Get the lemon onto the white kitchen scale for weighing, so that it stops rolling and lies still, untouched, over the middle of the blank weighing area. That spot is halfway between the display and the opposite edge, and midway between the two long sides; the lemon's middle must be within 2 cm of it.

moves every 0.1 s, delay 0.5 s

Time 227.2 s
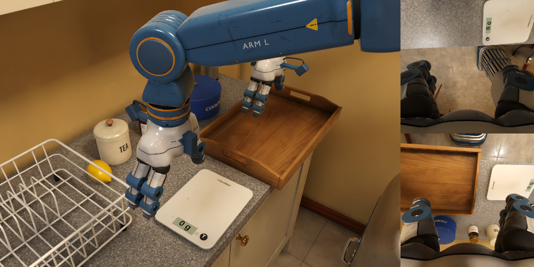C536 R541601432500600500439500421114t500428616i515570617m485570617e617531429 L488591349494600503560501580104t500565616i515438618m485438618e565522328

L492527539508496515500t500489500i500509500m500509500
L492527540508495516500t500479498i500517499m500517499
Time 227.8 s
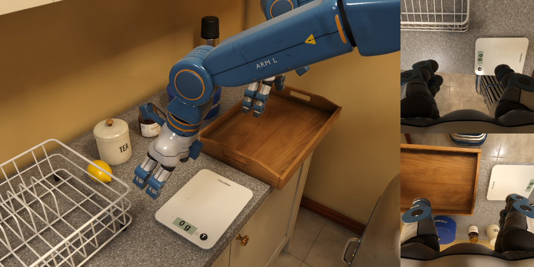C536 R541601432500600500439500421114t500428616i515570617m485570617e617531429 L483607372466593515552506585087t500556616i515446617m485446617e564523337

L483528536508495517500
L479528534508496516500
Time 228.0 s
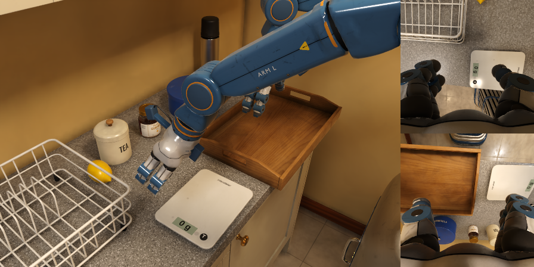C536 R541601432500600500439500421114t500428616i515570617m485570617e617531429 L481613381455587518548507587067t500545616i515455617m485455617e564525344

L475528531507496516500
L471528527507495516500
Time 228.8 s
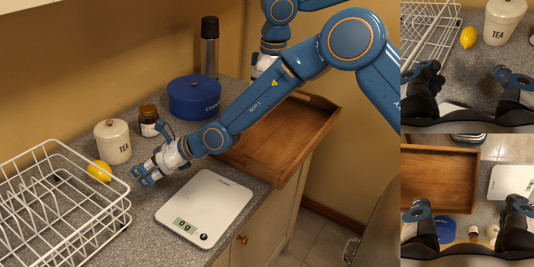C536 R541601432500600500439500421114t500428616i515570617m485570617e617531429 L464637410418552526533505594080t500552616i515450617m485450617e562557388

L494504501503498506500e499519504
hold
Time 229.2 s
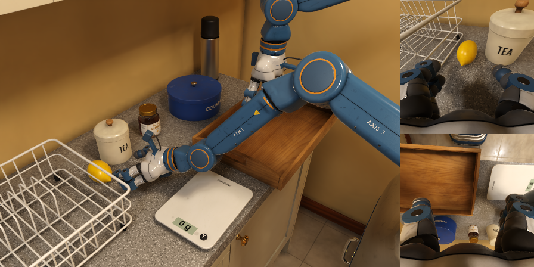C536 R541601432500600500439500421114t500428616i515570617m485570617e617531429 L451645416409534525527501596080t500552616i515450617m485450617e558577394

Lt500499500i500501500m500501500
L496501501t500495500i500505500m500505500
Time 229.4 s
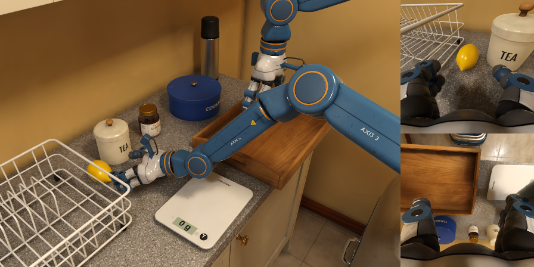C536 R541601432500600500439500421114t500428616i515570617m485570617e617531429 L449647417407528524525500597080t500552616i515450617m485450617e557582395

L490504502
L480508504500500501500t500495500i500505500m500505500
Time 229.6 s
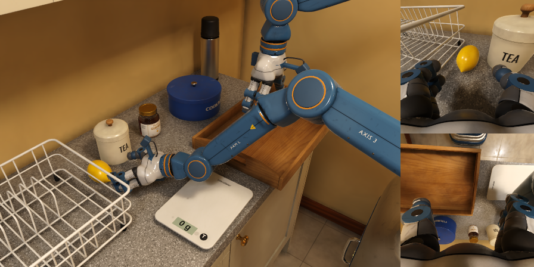C536 R541601432500600500439500421114t500428616i515570617m485570617e617531429 L449647417406526524525500597080t500552616i515450617m485450617e558582395

L472512507t500495500i500505500m500505500
L471513508t500495500i500505500m500505500
L475512507500499500500t500495500i500505500m500505500
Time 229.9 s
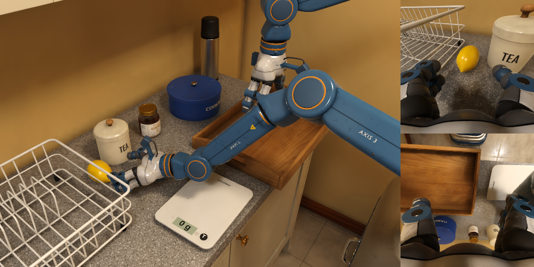C536 R541601432500600500439500421114t500428616i515570617m485570617e617531429 L449647417406526524525500597079t500552616i515450617m485450617e557583395

L482508505t500495500i500505500m500505500
L489505503t500495500i500505500m500505500
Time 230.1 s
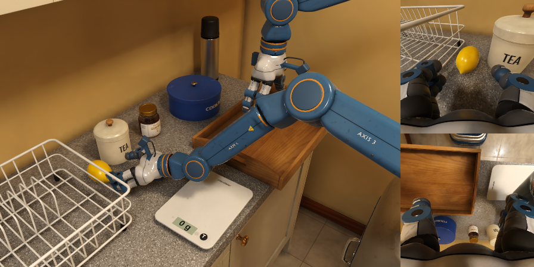C536 R541601432500600500439500421114t500428616i515570617m485570617e617531429 L446648418406526524525500597073t500548616i515453617m485453617e554587393

L493502501t500495500i500505500m500505500
Lt500495500i500505500m500505500
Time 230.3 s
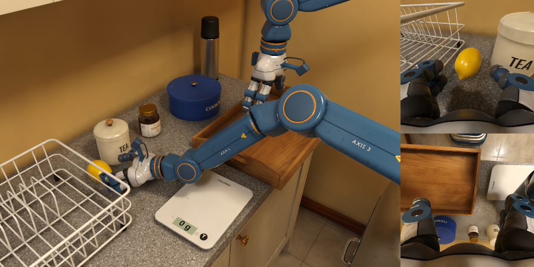C536 R541601432500600500439500421114t500428616i515570617m485570617e617531429 L439651420406525524524500597068t500546616i515455617m485455617e550595391

L499500499t500499500i500505500m500505500
Li500505500m500499500
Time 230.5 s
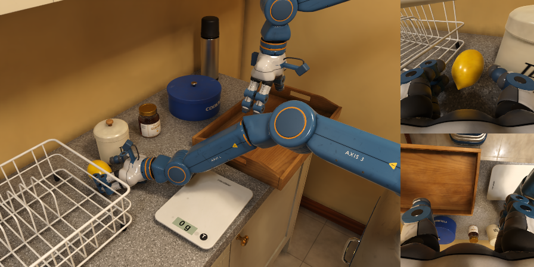C536 R541601432500600500439500421114t500428616i515570617m485570617e617531429 L434653421406525523524500597063t500543616i515459617m485458617e548601388

Li500505500m500499500
Lt500495499i500501499m500503499
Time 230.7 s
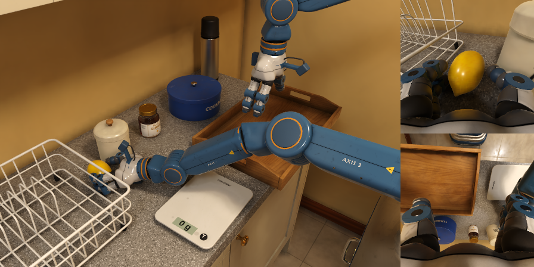C536 R541601432500600500439500421114t500428616i515570617m485570617e617531429 L432654422406525523523500597057t500541616i515462617m485460617e547604387

Lt500490498i500504499m500507499
Lt500486496i500507497m500511497
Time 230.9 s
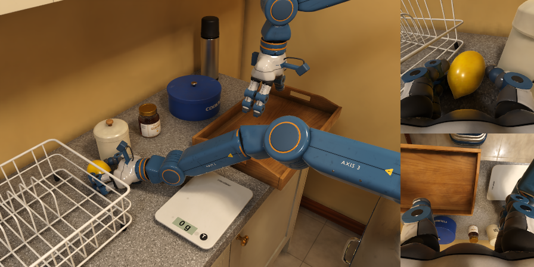C536 R541601432500600500439500421114t500428616i515570617m485570617e617531429 L432654422406525523524500597053t500539616i515465617m485462618e547604387

Li500508498
Lt500488497i499509498m501511498
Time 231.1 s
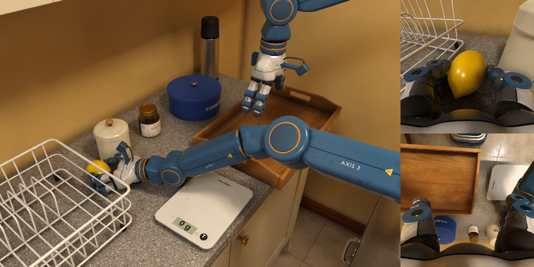C536 R541601432500600500439500421114t500428616i515570617m485570617e617531429 L432654421406525523524500597053t500540616i515467617m485462618e547604386

Lt500489497m502511498
hold
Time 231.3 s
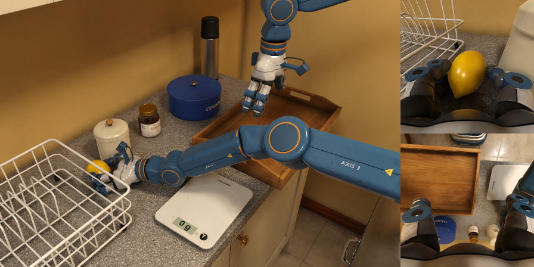C536 R541601432500600500439500421114t500428616i515570617m485570617e617531429 L431655421406525523524500597052t500539616i515467617m485462617e547604386

hold
hold
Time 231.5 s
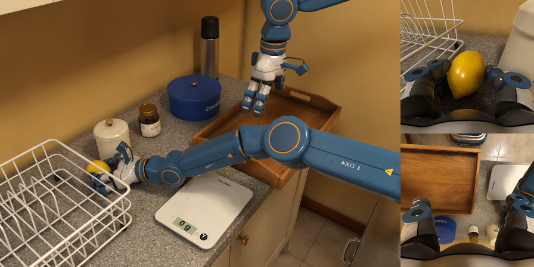C536 R541601432500600500439500421114t500428616i515570617m485570617e617531429 L431654422406525523524500597049t500536616i516468617m484463617e547604386

hold
hold
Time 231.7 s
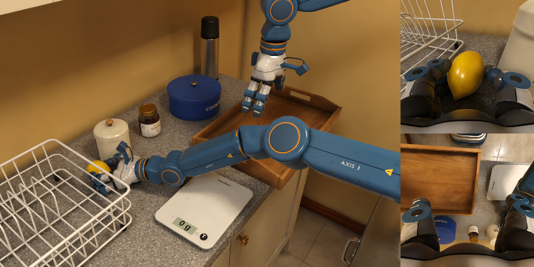C536 R541601432500600500439500421114t500428616i515570617m485570617e617531429 L431654422406525523524500597047t500536615i516469617m483464617e547604386

L501498500
L503495500i498507498m503510498
L506491499
L510487499
Re500500501 L516484497e512474513
L521483496
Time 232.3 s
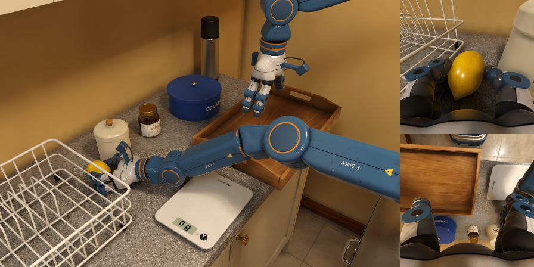C536 R541601432500600500439500421114t500428616i515570617m485570617e617531429 L431654422406525523524500597047t500536615i516469617m484464617e547604387

L523483496i497507497m504511497
L522484496e511467505
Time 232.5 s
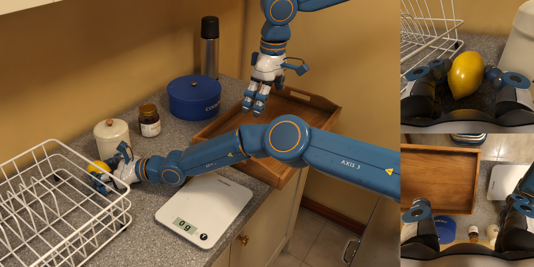C536 R541601432500600500439500421114t500428616i515570617m485570617e617531429 L432653421406525523524500597047t500536615i516469617m483464617e548601388

L517488497e506474501
L511491498e505484501
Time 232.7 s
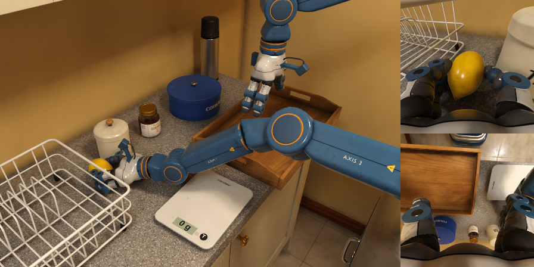C536 R541601432500600500439500421114t500428616i515570617m485570617e617531429 L435651421406525523524500597047t500536615i516469617m483464617e550595390

L506495499
hold
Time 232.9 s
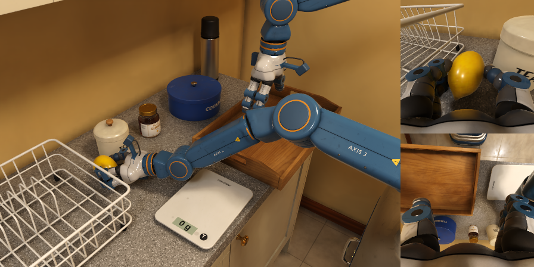C536 R541601432500600500439500421114t500428616i515570617m485570617e617531429 L440647420406525523524500597047t500536615i516469617m483464617e554588393

Li497507498m505510498
hold
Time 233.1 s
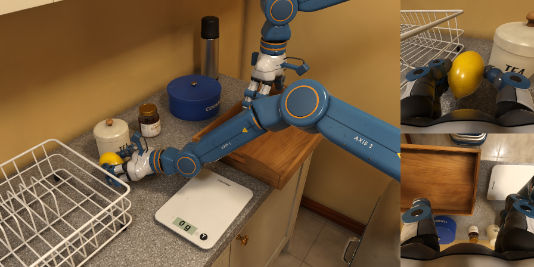C536 R541601432500600500439500421114t500428616i515570617m485570617e617531429 L444644419406525523524500597047t500536615i515469617m484464617e555582393

hold
hold
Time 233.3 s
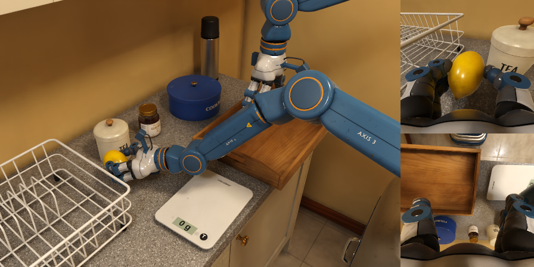C536 R541601432500600500439500421114t500428616i515570617m485570617e617531429 L446643419406525523524500597047t500536615i515469617m484464617e556580394

hold
hold
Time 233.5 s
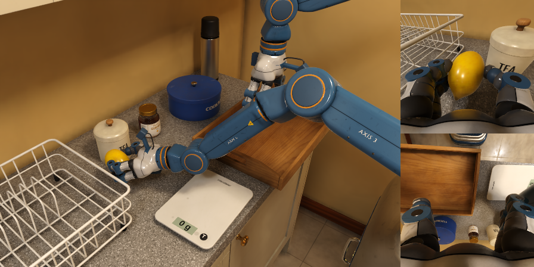C536 R541601432500600500439500421114t500428616i515570617m485570617e617531429 L446643419406525523524500597047t500536615i515469617m484464617e556580394

L501498499
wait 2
L506499498
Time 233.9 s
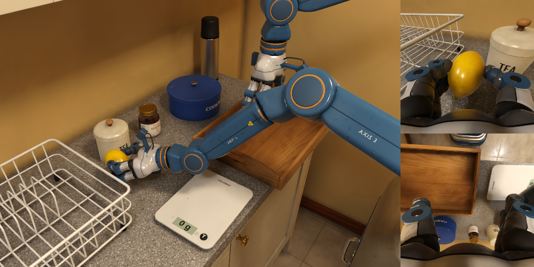C536 R541601432500600500439500421114t500428616i515570617m485570617e617531429 L446643419406525523524500597047t500536615i515469617m484464617e556580394

L513498496500499500500i496507498m506510497
L524497492500498500500
L534497489500497501500e516477504
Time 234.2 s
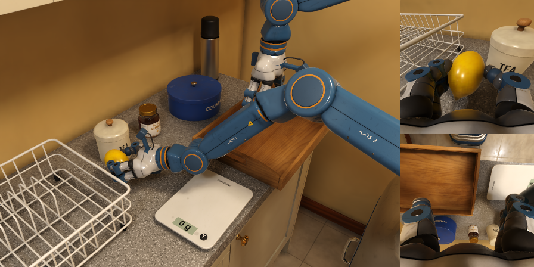C536 R541601432500600500439500421114t500428616i515570617m485570617e617531429 L446642419406525523524500597047t500536615i515469617m484464617e556580394

L543497486500497501500
L549497484500497500500
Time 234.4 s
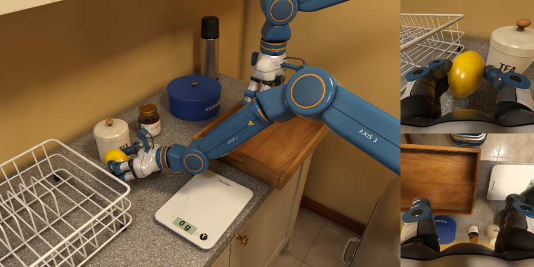C536 R541601432500600500439500421114t500428616i515570617m485570617e617531429 L447642419406525523524500597047t500536615i515469617m484464617e557579394

L551497483500496500500
L551496483500496500500e532481509
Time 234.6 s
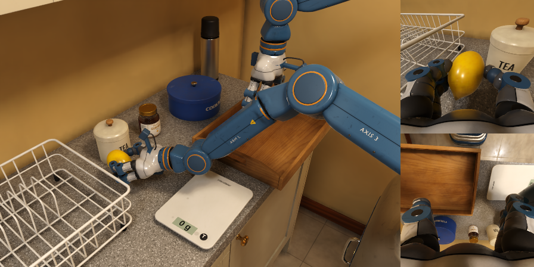C536 R541601432500600500439500421114t500428616i515570617m485570617e617531429 L450642418406526522523500597047t500536615i515469617m484464617e560576395

L551496483500496500500e533484508
L551497483500496500500e532486506
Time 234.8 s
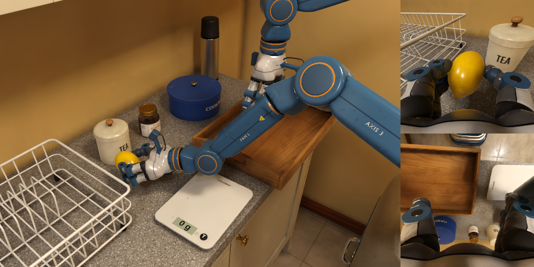C536 R541601432500600500439500421114t500428616i515570617m485570617e617531429 L458642415405525520521500598047t500536615i515469617m484464617e564570396

L548500484500496500500e530490506
L543502485500496500500e527495506
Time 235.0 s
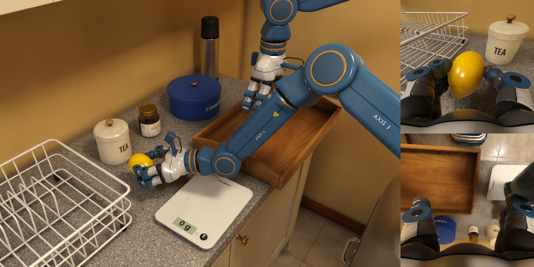C536 R541601432500600500439500421114t500428616i515570617m485570617e617531429 L469641411405525518518500598047t500536615i515469617m484464617e570565397

L536509487500497500500
R500500500 L528515490500497501500
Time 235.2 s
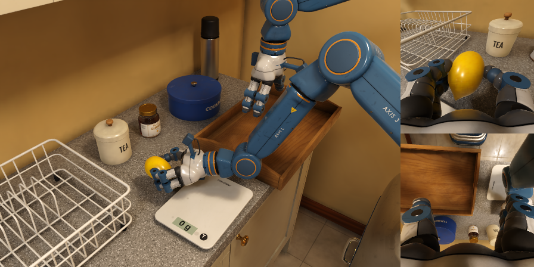C536 R541601432500600500439500421114t500428616i515570617m485570617e617531429 L481640408404525515516500599047t500536615i515469617m484464617e577561399

L517518494500497500500
L508518498500497500500
